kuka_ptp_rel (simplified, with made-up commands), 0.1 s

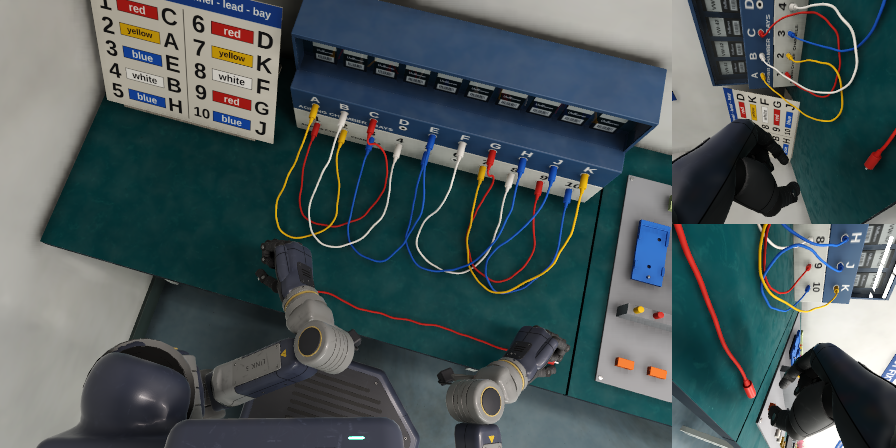R joints -32 -35 17 126 -47 -67 12, 321 -355 56, 4 -77 -64, 100 2 3, 13, tips 15 27 124, 15 67 125, 6 43 74, -10 41 66, -21 39 60. L joints -62 -1 8 124 -68 -113 2, 324 183 143, 3 77 -64, -100 1 -3, 13, tips 15 -27 124, 15 -67 125, 7 -44 74, -10 -40 66, -22 -39 60. Torso joints 582. Base. Camera 149 -10 1148, 27 9 -96, 29 -96 -1

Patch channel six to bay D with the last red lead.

L: PTP_REL {A1 1.05, A2 1.14, A3 0.84, A4 -1.07, A5 0.63, A6 1.52, A7 -0.75}
L: GRIP(13.7)
